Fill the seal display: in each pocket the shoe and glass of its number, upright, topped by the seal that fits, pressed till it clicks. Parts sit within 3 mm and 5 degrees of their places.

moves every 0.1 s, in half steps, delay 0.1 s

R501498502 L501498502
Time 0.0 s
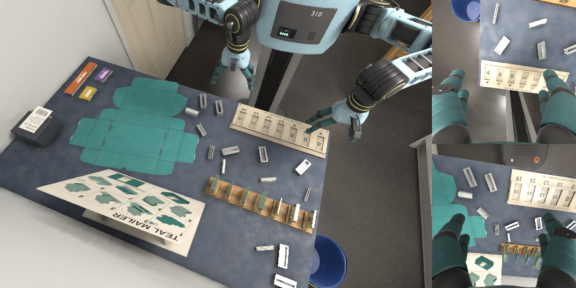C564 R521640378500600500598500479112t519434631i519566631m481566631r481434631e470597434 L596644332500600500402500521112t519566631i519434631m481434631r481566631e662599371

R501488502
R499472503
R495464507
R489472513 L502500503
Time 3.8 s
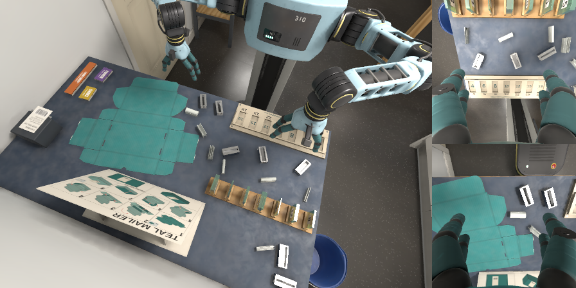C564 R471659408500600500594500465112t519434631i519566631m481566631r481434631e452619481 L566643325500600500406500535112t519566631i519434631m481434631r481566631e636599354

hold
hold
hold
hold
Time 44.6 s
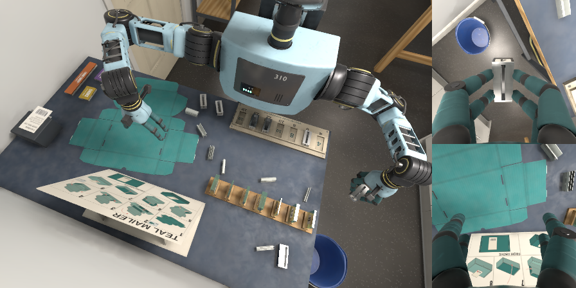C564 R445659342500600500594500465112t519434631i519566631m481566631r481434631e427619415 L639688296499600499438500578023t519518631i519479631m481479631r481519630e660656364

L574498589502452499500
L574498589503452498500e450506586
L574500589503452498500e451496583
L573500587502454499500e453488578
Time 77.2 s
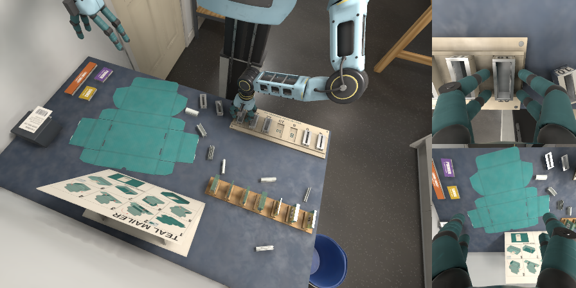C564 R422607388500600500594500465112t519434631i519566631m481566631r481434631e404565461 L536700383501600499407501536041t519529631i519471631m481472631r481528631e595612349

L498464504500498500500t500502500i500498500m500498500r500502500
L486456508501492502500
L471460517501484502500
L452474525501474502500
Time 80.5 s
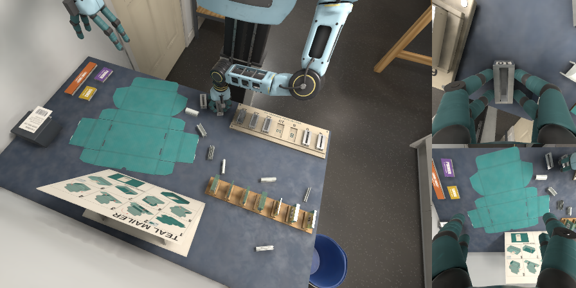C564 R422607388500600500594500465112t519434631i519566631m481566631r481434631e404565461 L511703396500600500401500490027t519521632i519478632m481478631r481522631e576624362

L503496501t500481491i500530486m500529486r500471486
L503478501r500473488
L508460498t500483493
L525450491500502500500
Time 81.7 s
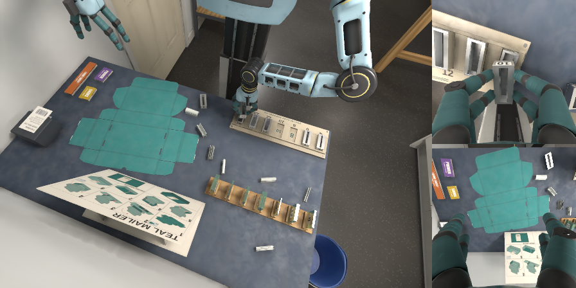C564 R423607388500600500594500465112t519434631i519566631m481566631r481434631e404565461 L540690383499600500400499509024t519519630i519479631m481480631r481520630e601610350

L623500445500528500500
L623500445500526500500
L621502446500526500500e591418531
L615506450499522498500
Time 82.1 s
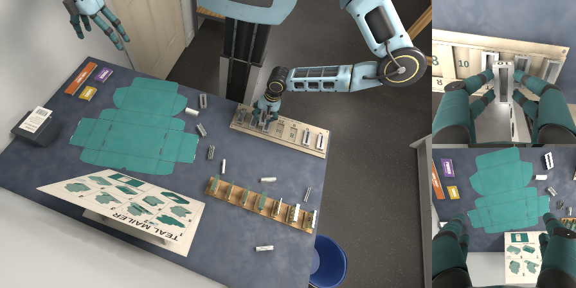C564 R423607388500600500594500465112t519434631i519566631m481566631r481434631e404565462 L561690373499600500403499526024t519519630i519479631m481480631r481520630e620597352

L601514456499516498500
L573524467499510498500
L546532480
L520526491
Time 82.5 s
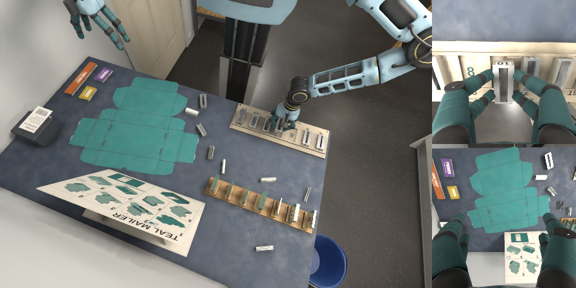C564 R423607388500600500594500465112t519434631i519566631m481566631r481434631e404565461 L577693366499600500406499535024t519519630i519479631m481480631r481520630e632586358

hold
L501502502
hold
hold
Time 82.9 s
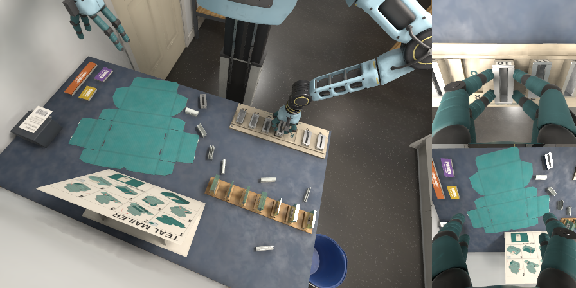C564 R423607388500600500594500465112t519434631i519566631m481566631r481434631e404565461 L578696365500600500406500535024t519519630i519479631m481480631r481520630e632587358

L502504503506500503500
L501508502511502507500
L501512502512502509500
L502510499e504502507
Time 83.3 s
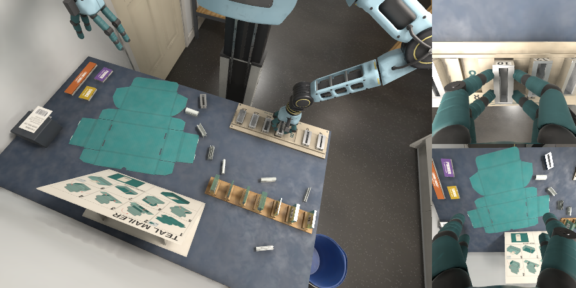C564 R423607388500600500594500465112t519434631i519566631m481566631r481434631e404565461 L578697366497600504407496536024t519519630i519479631m481480631r481520630e632586358

L502506496
L504504495
L502506499493500495500
L499508505487498489500
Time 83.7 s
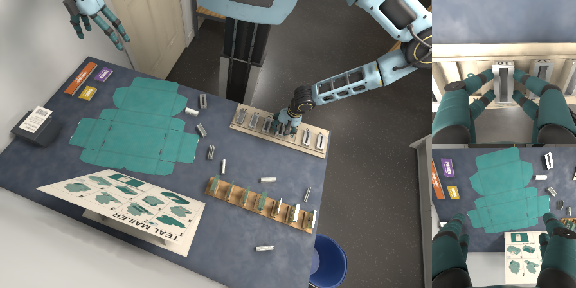C564 R423607388500600500594500465112t519434631i519566631m481566631r481434631e404565461 L578698365496600506407494536024t519519630i519479631m481480631r481520630e632587359

L497510506487498489500
L499510505
L499508503
hold
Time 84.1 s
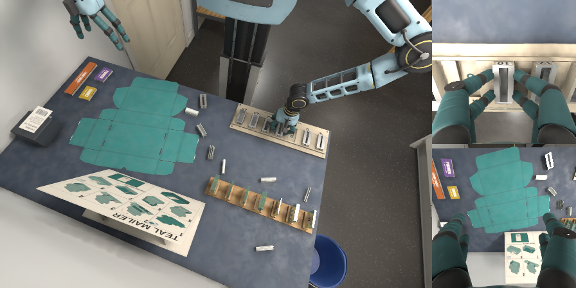C564 R423607388500600500594500465112t519434631i519566631m481566631r481434631e404565461 L578700366501600500406501535023t519519630i519479631m481480631r481520630e630590358

hold
Lt500488496i500523490m500522491r500480492
Lt500496499i500508498m500508498r500493498
Lt500501500i500499500m500499500r500501500
Lt500503500i500497500m500497500r500503500
Lt500504500i500495500m500495500r500505500
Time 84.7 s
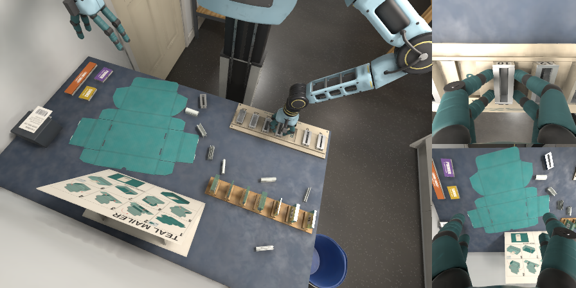C564 R423607388500600500594500465112t519434631i519566631m481566631r481434631e404565461 L578700366501600500406501535027t519521630i519478631m481478631r481521630e630590358

Lt500507500i500493500m500494500r500507500
Li500495500
hold
L501496502
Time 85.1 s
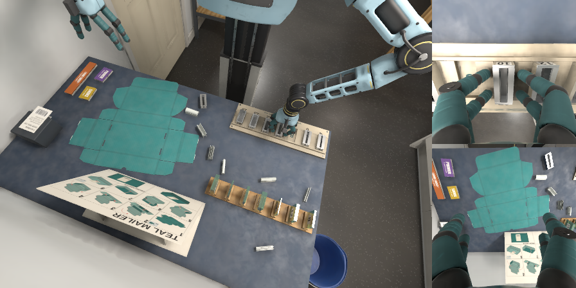C564 R423607388500600500594500465112t519434631i519566631m481566631r481434631e404565461 L578700366501600500406501535040t519528630i519472631m481473631r481528630e630590358

L501480502
L498464504t500502500i500498500m500497500r500502500
L484458509
L466462517501498502500m500498500
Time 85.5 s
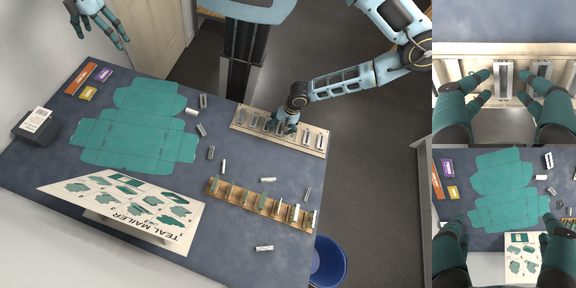C564 R423607388500600500594500465112t519434631i519566631m481566631r481434631e404565461 L577696366501600500406501535043t519530630i519470631m481470631r481530630e632588359

L437476531501492502500t500501501r500501501
L412488544501488502500
L394494552500484500500e423568461
L384496555500482500500e410574464
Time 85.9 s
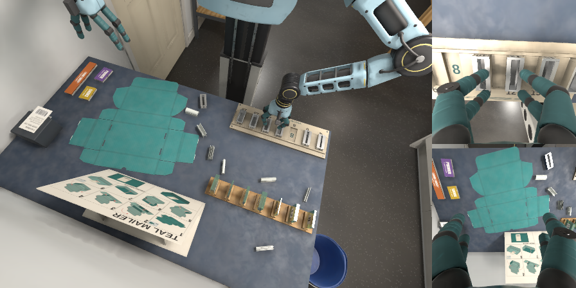C564 R423607388500600500594500465112t519434631i519566631m481566631r481434631e404565461 L566693371500600500405500531045t519531631i519470631m481470631r481531631e628592356

L382494556500480500500e401576472
L382496559500480500500e396576484
L382496559498480501500
L382496559499482503500
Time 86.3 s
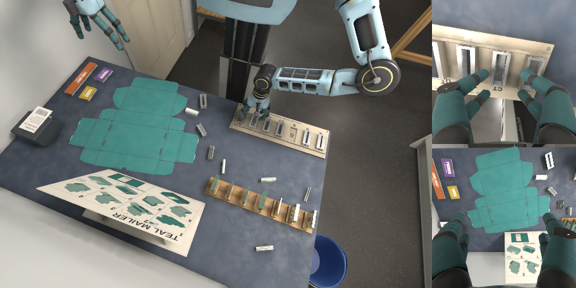C564 R423607388500600500594500465112t519434631i519566631m481566631r481434631e404565461 L546692380501600500402501520045t519531631i519470631m481470631r481531631e612605351

L382494559499482503500
L382494556501482502500
L382494556501480502500
L383496558501480502500
